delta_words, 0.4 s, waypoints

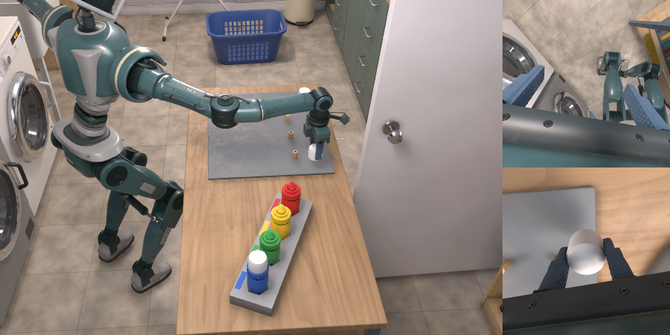R 215 1124 1298, 0 100 -2, 22 -2 -97, 46. L -616 940 1971, 0 100 0, 72 0 -69, 110. Base. Camera 2017, 0 68 73, 100 0 0

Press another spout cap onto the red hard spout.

R right 0 tipaway 0 close 4 L right 0 tipaway 0 B500500493
